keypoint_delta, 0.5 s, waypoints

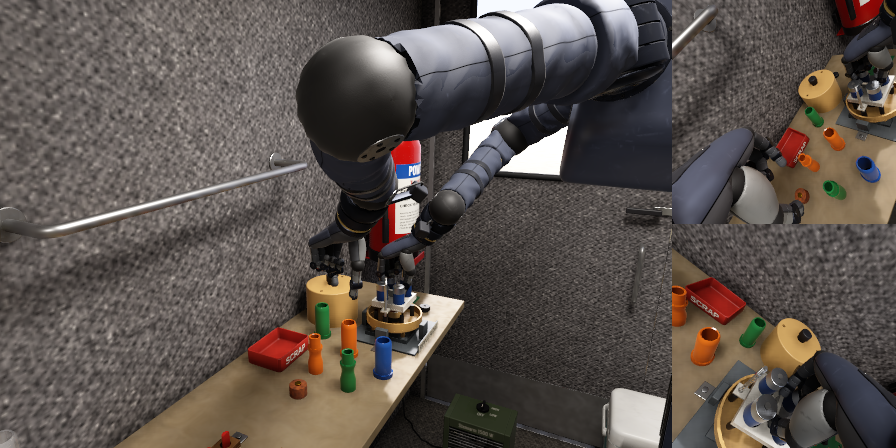R 125 438 1003, -2 100 -2, -88 0 47, 12, tips 16 28 124, 15 66 125, 6 45 62, -10 43 56, -22 42 51. L 8 328 770, 0 100 0, 52 0 -86, 29, tips 15 -17 124, 15 -77 125, 6 -44 74, -10 -40 66, -21 -39 60. Base. Camera 1305, 0 27 96, 100 2 0

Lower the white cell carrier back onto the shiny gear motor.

R501513500504499497496499501t500498500i500502500m500500500r500500500l500500500 L500500500502500496498500504t500500500i500500500m500500500r500500500l500500500 B500500500
